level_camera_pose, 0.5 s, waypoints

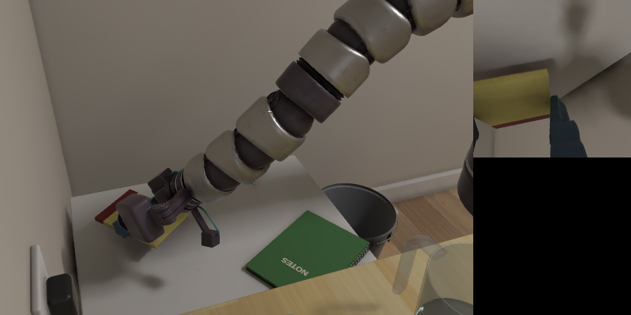R -198 627 667, -68 69 24, -41 -9 -91, 103. Camera 1288, 1 57 82, 100 -2 0
R451657417432569524459491409103

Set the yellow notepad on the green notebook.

R466653416428569511476491403090
